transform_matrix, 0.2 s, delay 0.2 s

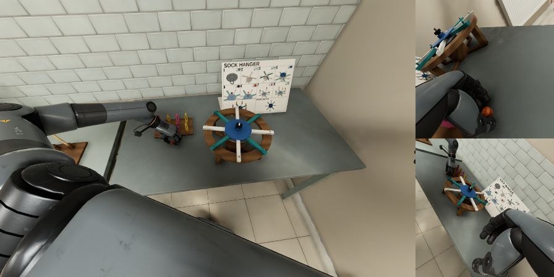R 420 -420 1152, 1 0 -100, 62 79 1, 38, tips 17 20 124, 26 74 124, 6 74 124, -13 40 67. L 454 355 816, 0 0 -100, -26 96 0, 27, tips 17 -25 123, 26 -69 124, 6 -69 124, -13 -40 67. Base. Camera 117 24 1446, 55 20 -81, 35 -94 0
right matrix: -0.787 0.616 0.008 0.420 0.616 0.787 0.001 -0.420 -0.005 0.005 -1.000 1.152; gripper: 0.038; thumb: 0.017 0.020 0.124; index: 0.026 0.074 0.124; middle: 0.006 0.074 0.124; ring: -0.013 0.040 0.067
left matrix: -0.965 -0.264 0.005 0.454 -0.264 0.965 -0.002 0.355 -0.004 -0.003 -1.000 0.816; gripper: 0.027; thumb: 0.017 -0.025 0.123; index: 0.026 -0.069 0.124; middle: 0.006 -0.069 0.124; ring: -0.013 -0.040 0.067
base: 0.000 0.000 0.000

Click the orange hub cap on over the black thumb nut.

right matrix: -0.787 0.616 0.007 0.420 0.616 0.787 0.000 -0.419 -0.005 0.004 -1.000 1.152; thumb: 0.017 0.019 0.124; middle: 0.006 0.075 0.124
left matrix: -0.965 -0.263 0.004 0.454 -0.263 0.965 -0.006 0.354 -0.002 -0.007 -1.000 0.814; gripper: 0.011; thumb: 0.018 -0.036 0.121; index: 0.025 -0.063 0.123; middle: 0.006 -0.063 0.123; ring: -0.013 -0.040 0.062
